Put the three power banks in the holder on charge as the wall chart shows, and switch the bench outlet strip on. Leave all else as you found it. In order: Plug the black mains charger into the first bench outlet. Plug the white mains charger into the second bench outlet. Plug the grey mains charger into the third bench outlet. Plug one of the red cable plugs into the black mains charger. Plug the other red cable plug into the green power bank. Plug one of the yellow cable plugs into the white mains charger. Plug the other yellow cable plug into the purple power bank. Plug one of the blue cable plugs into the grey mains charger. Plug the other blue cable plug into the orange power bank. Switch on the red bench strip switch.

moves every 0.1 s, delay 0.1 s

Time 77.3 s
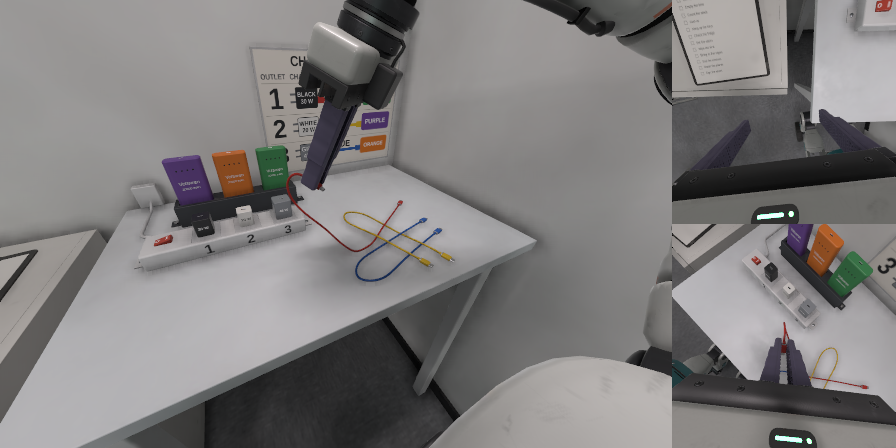C534 R489535328462590521548500588011e587495310 L397542261500600500585500553128e385503192 E468534

R453500482510521514500e465473491
R454501483511521513500e453471489
R454501487513520513500e444472484
R456501493515518513500
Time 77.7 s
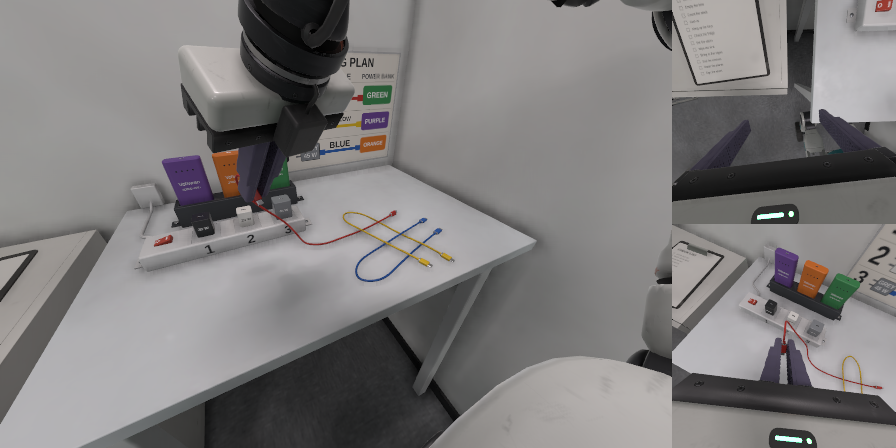C534 R469535320456576548574500568011e572484305 L397543261500600500585500553128e385503192 E468534

R460502506518514513500
R465503519521511513500
R468505528522507514500
R471506533523505513500
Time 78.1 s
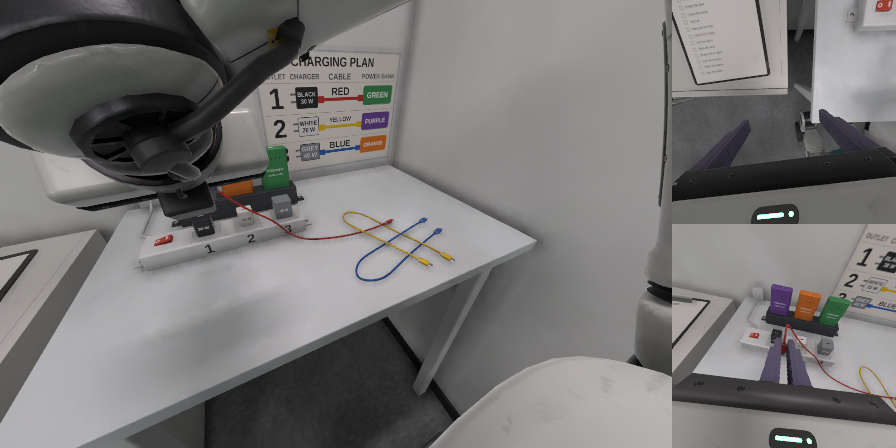C534 R451536322458552575587500549011e546475295 L397542261500600500585500553128e385503193 E468534

R474509532522504512500
R477512529520503510500e447518494
R484517520515502507500e456520498
R491520512509501504500e469522507
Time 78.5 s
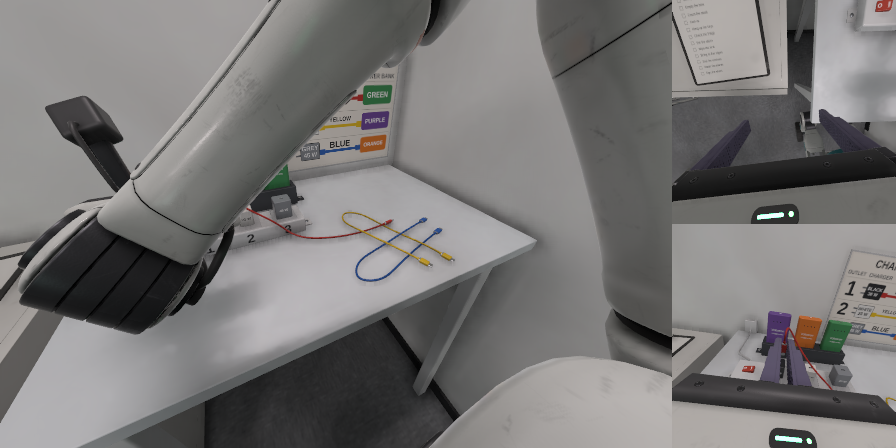C534 R440540335457518589590501543011e524480292 L397542261500600500585500553128e385503192 E468534

R497517506504501502500e484519512
R500511503e493513511
R500505501e498506507
hold
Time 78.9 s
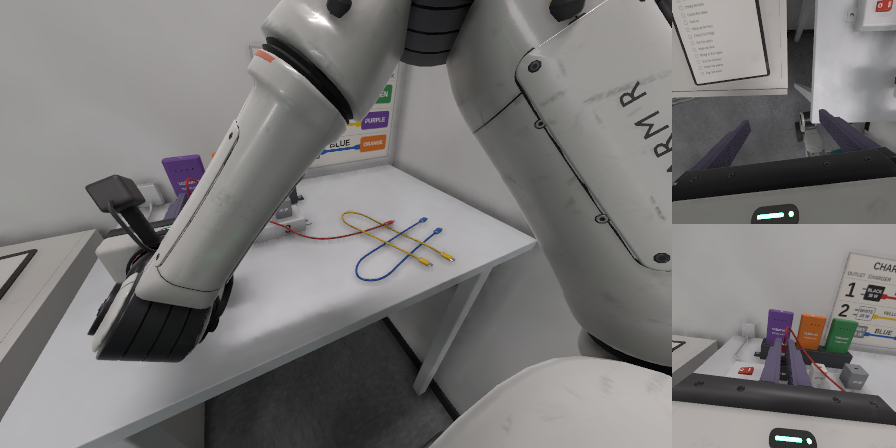C534 R437547338458509590591501542011e515487295 L397542261500600500585500553128e385503192 E468534

hold
hold
hold
hold
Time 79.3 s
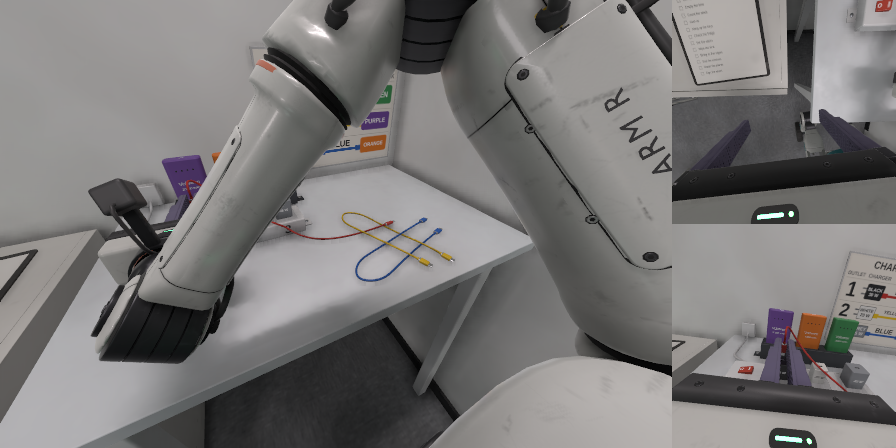C534 R437547338458509590591501542011e515488296 L397542261500600500585500553128e385503192 E468534

hold
hold
hold
R501502500
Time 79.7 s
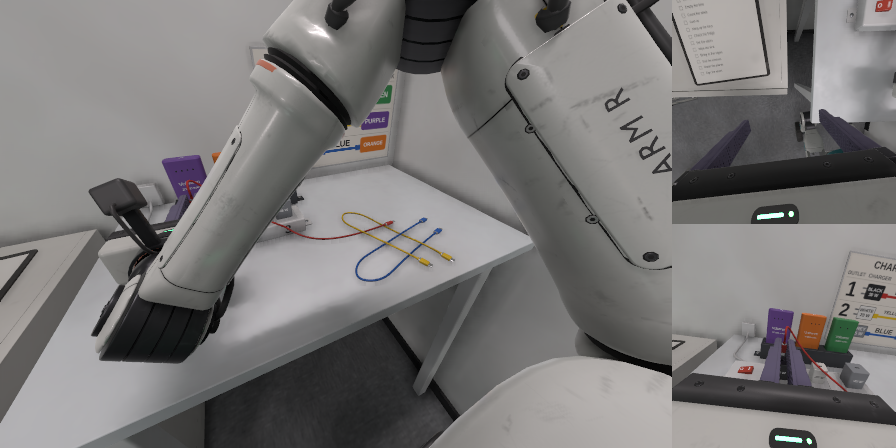C534 R437547339458509590591501542011e515488296 L397542261500600500585500553128e385503192 E468534

R501504500501499500500
R501505501
R501505501
R500505501
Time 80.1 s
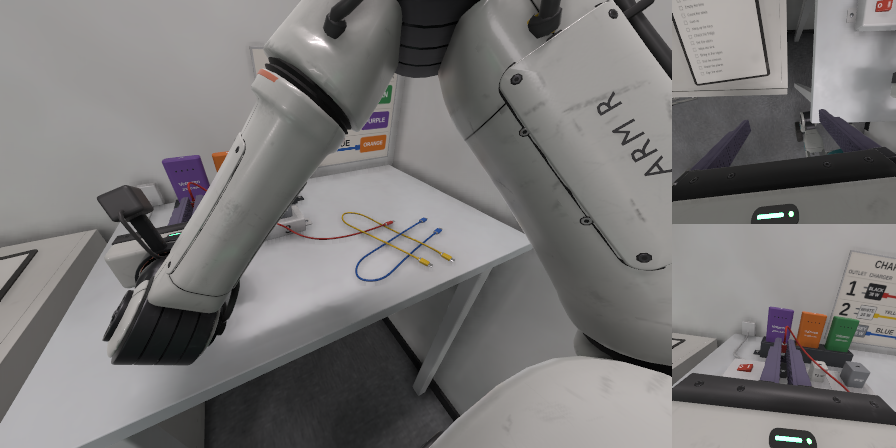C534 R437549339457508590590500543011e514488296 L397542261500600500585500553128e385503192 E468534

R500504500
R500504500
R500506499
R500507499499500499500
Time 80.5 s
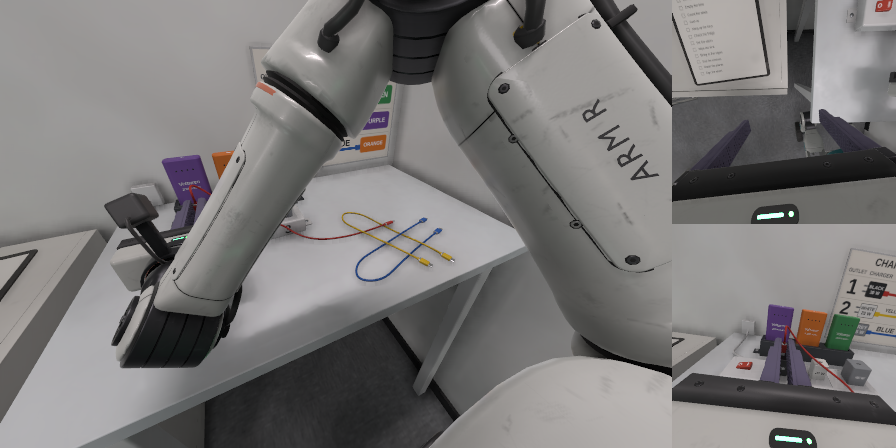C534 R437550339457507590590500543011e513490297 L397542261500600500585500553128e385503192 E468534

R500509500
R500511500497500498500
R500514500
R500516500496500497500
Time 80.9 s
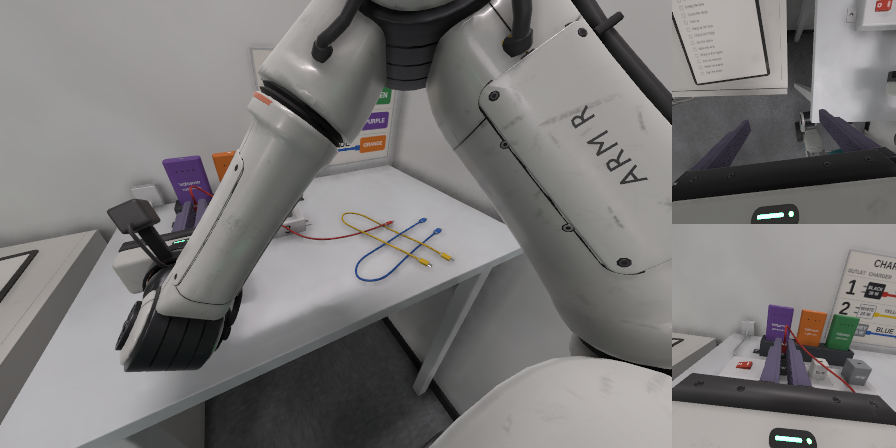C534 R437550339457506590590500543011e512490297 L397542261500600500585500553128e385503193 E468534

R500517500495499497500
R500515499
R500517499496500497500
R500519500495500497500e500506507
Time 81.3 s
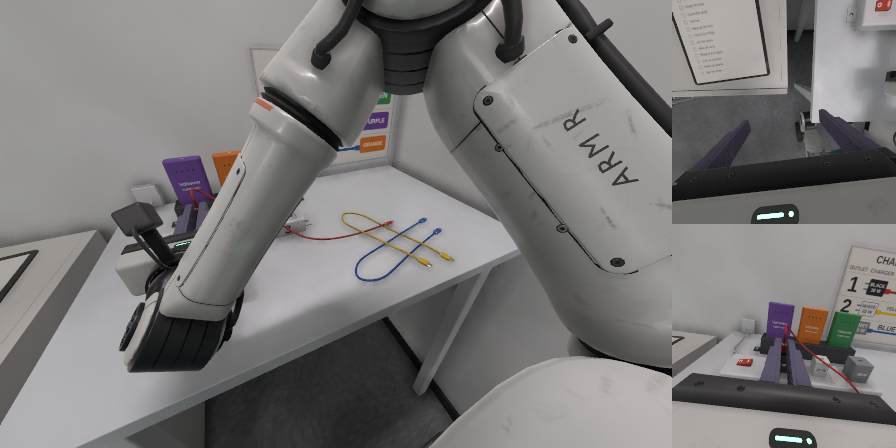C534 R437552339457507590590501543011e512491298 L397542261500600500585500553128e385503193 E468534

R499501501499500500500e501499501
Re501497498
hold
hold
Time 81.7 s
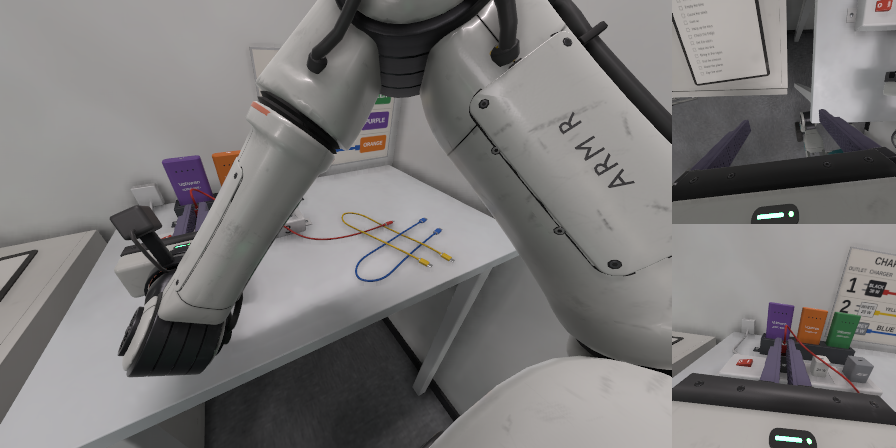C534 R437552339458507590591500542011e512491298 L397543261500600500585500553128e385503192 E468534

hold
hold
R499501501500499500514
hold
hold
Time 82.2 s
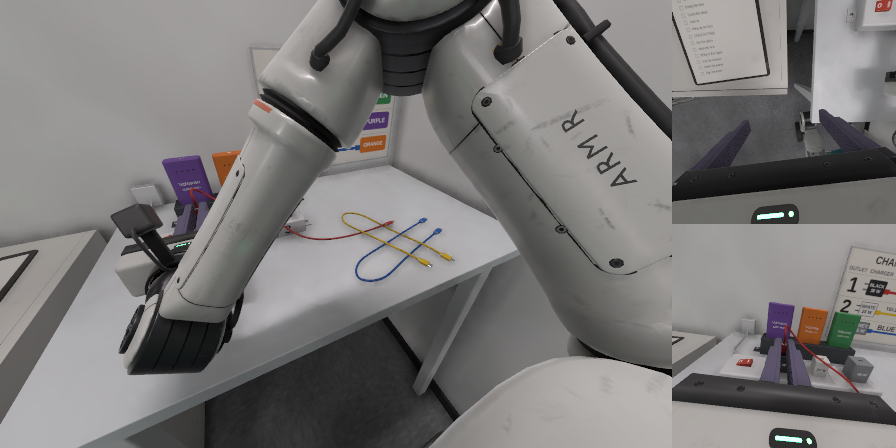C534 R437552339457507590590500543011e512491298 L397542261500600500585500553128e385503193 E468534

hold
hold
hold
R502497496499500500500
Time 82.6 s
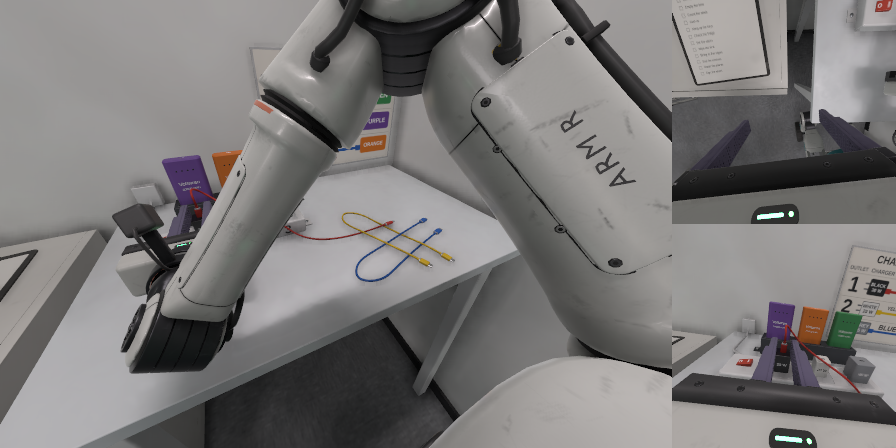C534 R437552339457507590590501543025e512491298 L397542261500600500585500553128e385503192 E468534

R506491488497500499500
R513484482493498496500
R522479479488493493500
R528478482485487491497e580472510
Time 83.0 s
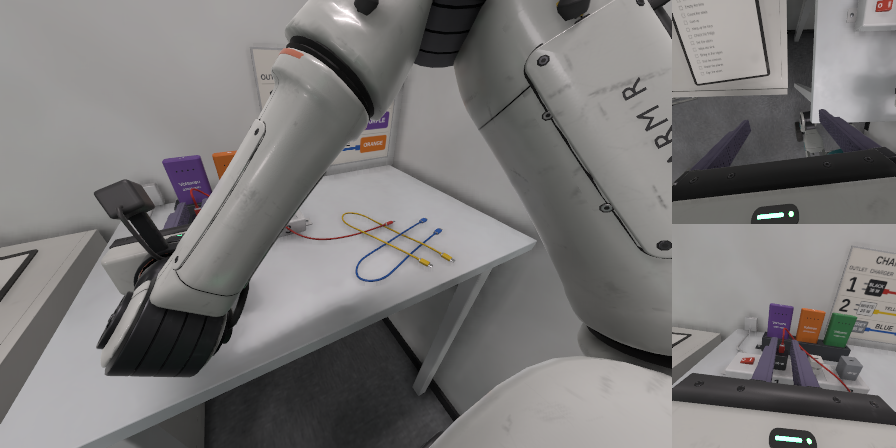C534 R441547334455516588589500546025e518487297 L397543261500600500585500553128e385503192 E468534

R531483492484482490500e598484516
R530489499484479488500
R528493503485478487500e595522522
R527494505487479487500e579531517
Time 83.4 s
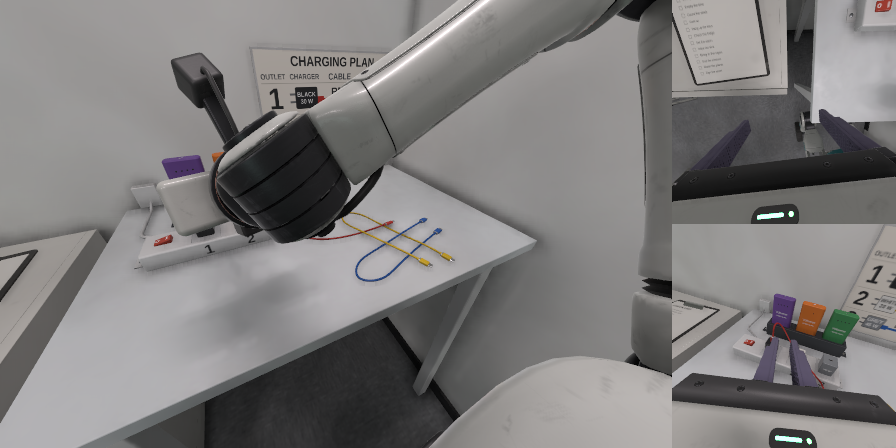C534 R454541330439543566573500568022e557480303 L397542261500600500585500553128e385503192 E468534

R525495506489480487500e559531510
R524496506491481487500e541534513
R526500508491481485500e527539519
R530505510491480482500e514533517
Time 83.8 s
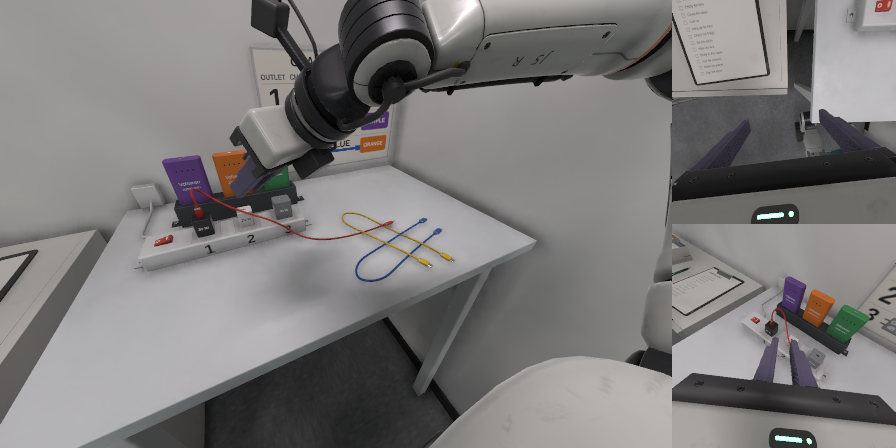C534 R466538333433564539551500586022e584494310 L397542261500600500585500553128e385503192 E468534

R532507511492479481500e504520512
R533509511494479480500e495508509
R533511511495479479500e487501508
R532512512497479478500
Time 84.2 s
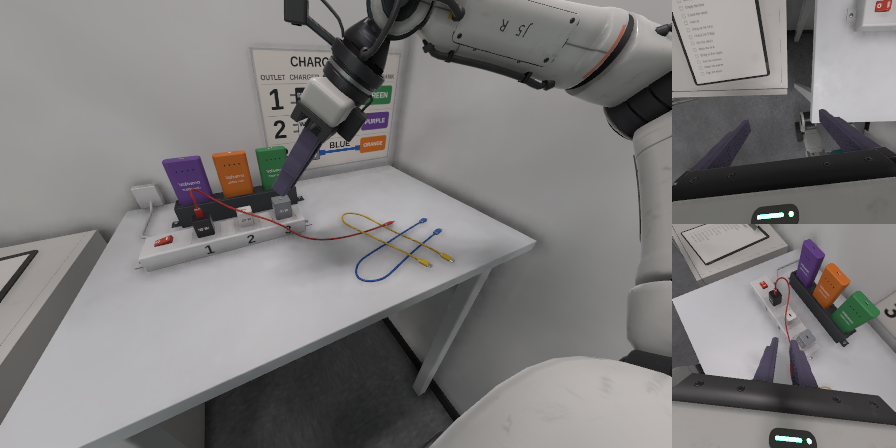C534 R480541338446584511522501598022e587505316 L397543261500600500585500553128e385503192 E468534

R533512513499479478500
R534514512500479478500 L500500500
R534522511502480478500
R534530510504481478500
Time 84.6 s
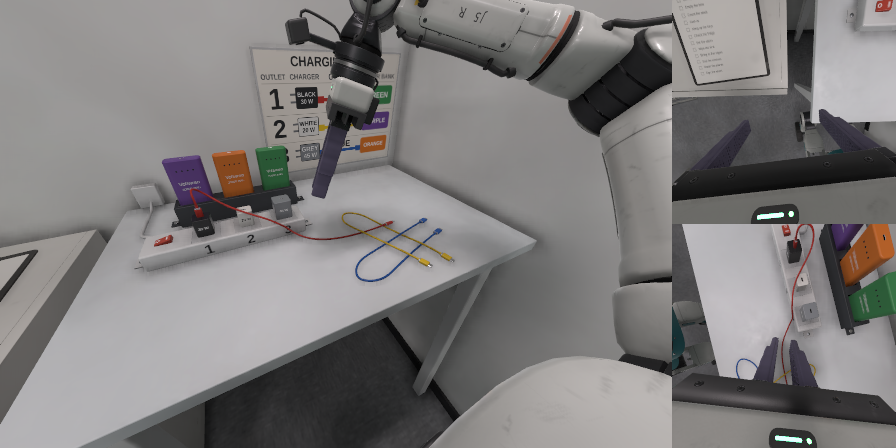C534 R494547344473596496490501600022e580504319 L397543261500600500585500553128e385503192 E468534

R530536508504484482500e493502504
R523537504503488487500
R515528502503493491500
R509518501502496495500
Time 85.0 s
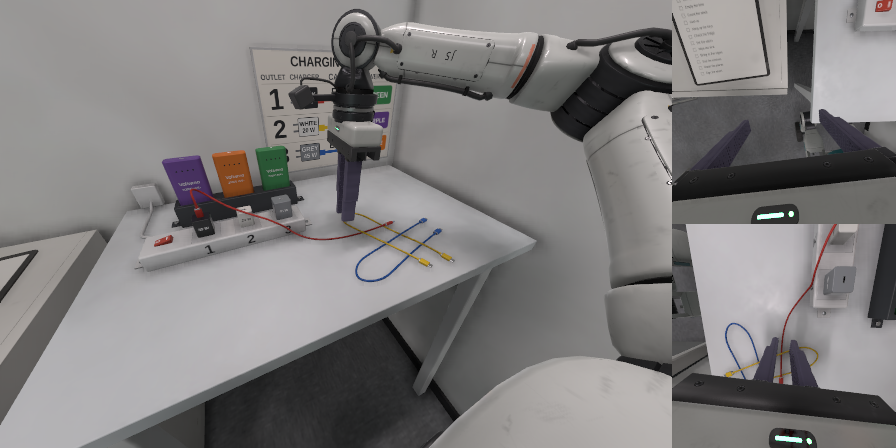C534 R506562346497600498469501595022e577506321 L397543261500600500585500553128e385503192 E468534

R504508501501498498500
R501503501
hold
hold
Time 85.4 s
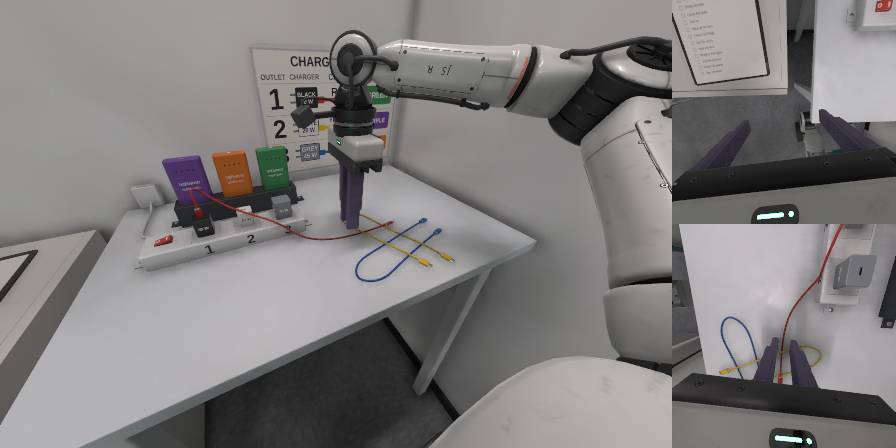C534 R507565347500600499467501594022e577507322 L397543261500600500585500553128e385503192 E468534

hold
R500503499500500500497
R500507499
R501511500
R501513500
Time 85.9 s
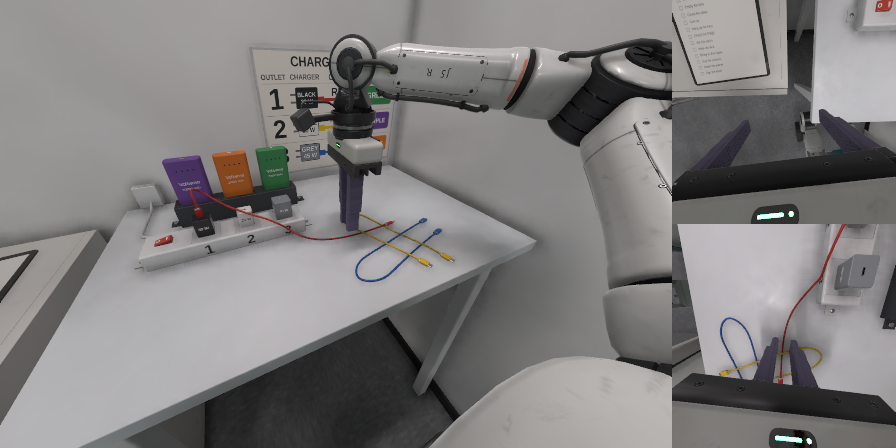C534 R507567346500600500467501594019e577507322 L397543261500600500585500553128e385503192 E468534

R500513499
R500512499
R501509499
R500505500
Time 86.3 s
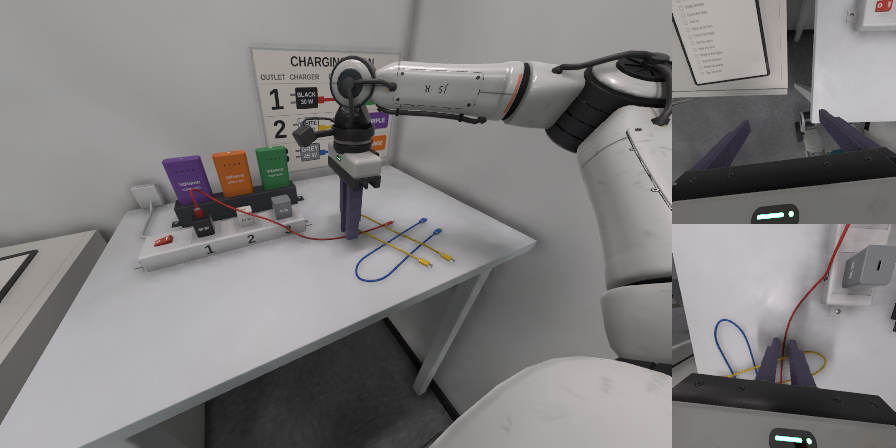C534 R507572346500600500467501594019e578510323 L397543261500600500585500553128e385503192 E468534

R500502500
hold
R500500500500500500482
hold
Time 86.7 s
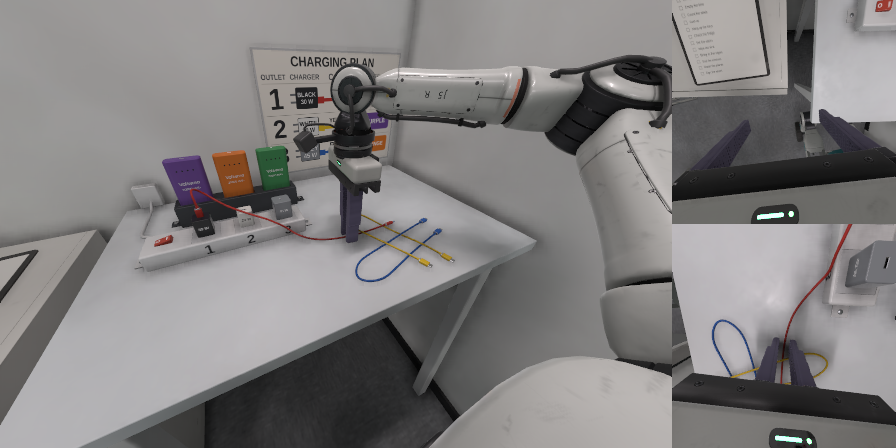C534 R507573346500600500467500594019e579510323 L397543261500600500585500553128e385503192 E468534

hold
hold
hold
hold
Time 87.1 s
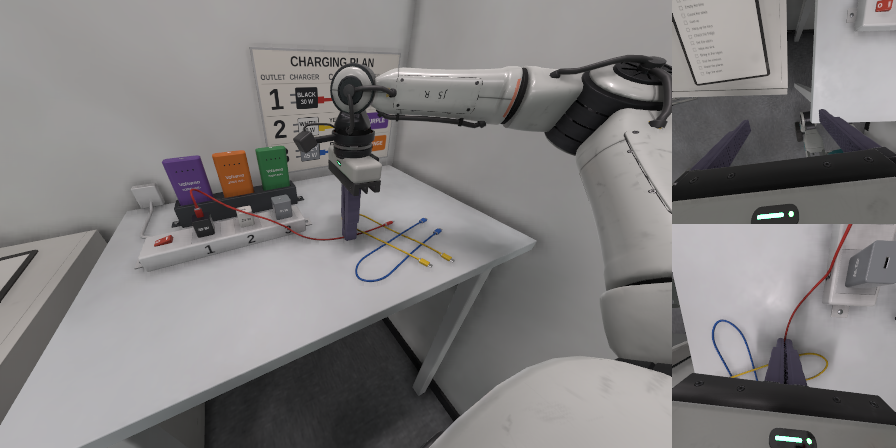C534 R507573346500600500467500594003e578510323 L397543261500600500585500553128e385503192 E468534

R497495498501499500500
R493489495
R487483491500498500500e490488497
R483480488500497500500
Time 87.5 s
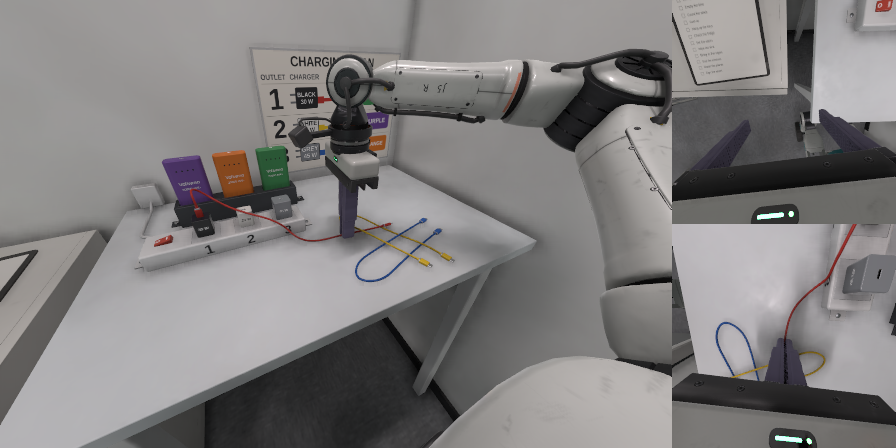C534 R505570345500600500466500594003e577509323 L397543261500600500585500553128e385503192 E468534

R482479487500496500500
R482479486500496500500
R482480485500496500500
R481482484500495500500
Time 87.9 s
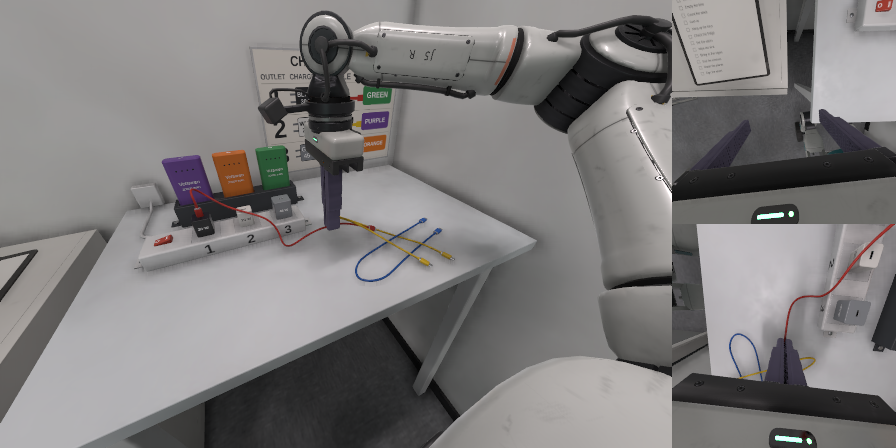C534 R497561338500600500460500592003e571503322 L397542261500600500585500553128e385503192 E468534

R483484485500495501500
R485486488500496501500
R490490492
R494494495500499500500
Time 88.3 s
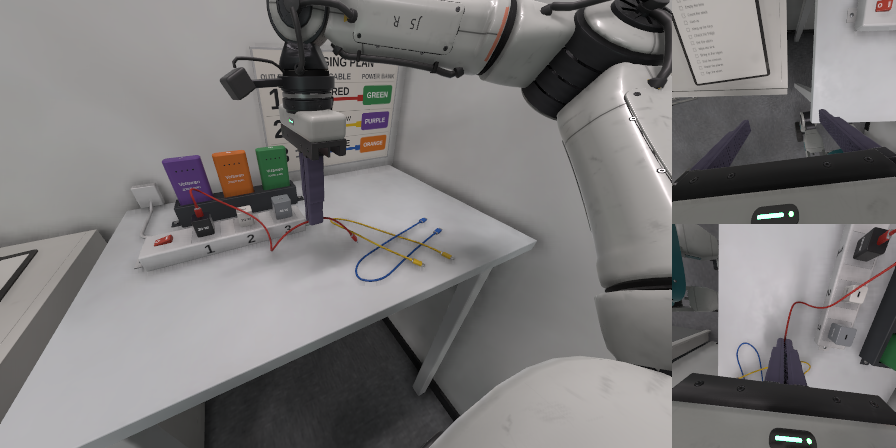C534 R490554333499600501454499589003e564499321 L397542261500600500585500553128e385503192 E468534

R498498497500499500500
R499500499
hold
hold
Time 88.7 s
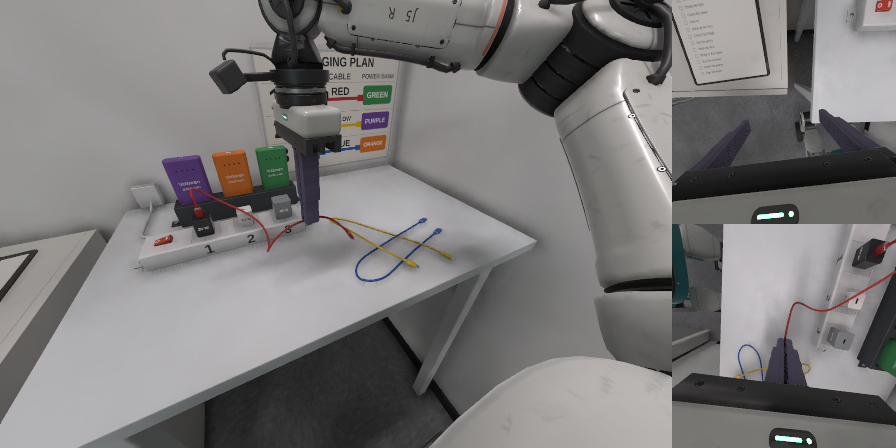C534 R489553332500600501453499589003e563498320 L397542261500600500585500553128e385503192 E468534

hold
hold
R499498499498500503500
R498496499496500508500e514504500
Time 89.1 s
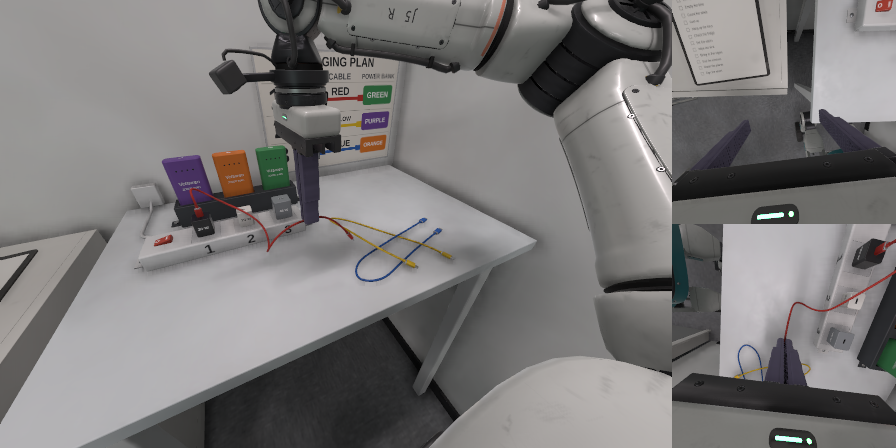C534 R489553332499600500453499589003e563498320 L397542261500600500585500553128e385503192 E468534

R498494498493500513500e523509501
R497493497491500516500e528514503
R496493496491500518500
R495492497491500518500
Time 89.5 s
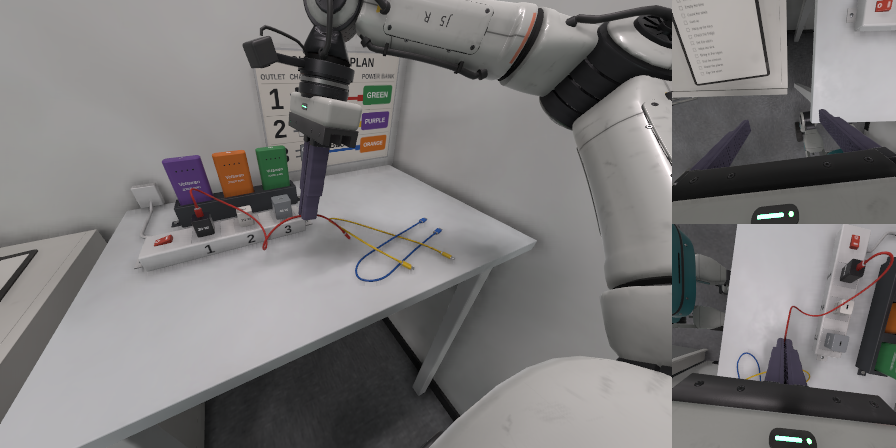C534 R488551330479597489454500589003e571502321 L397542261500600500585500553128e385503192 E468534

R496492497490500518500
R496492497490500518500
R496492497491500518500
R496492496491500517500
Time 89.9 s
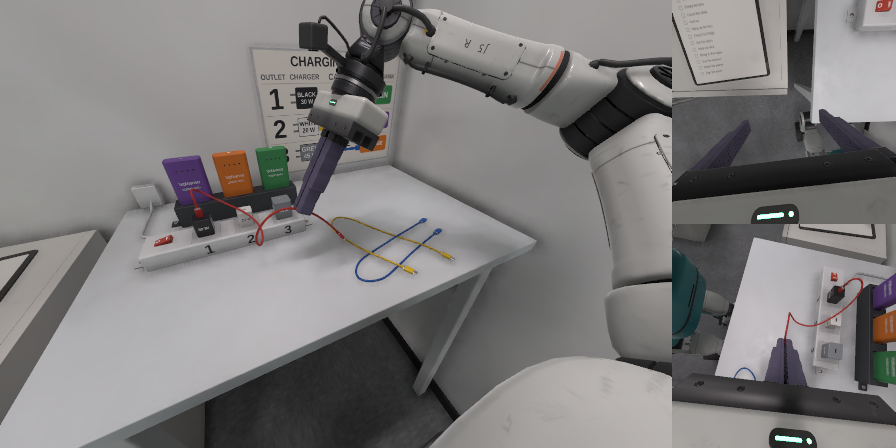C534 R486547329454585477454499589003e583512322 L397543261500600500585500553128e385503192 E468534

R496493497491500516500
R497494498493500514500
R498496498495500510500
R499497499497500506500
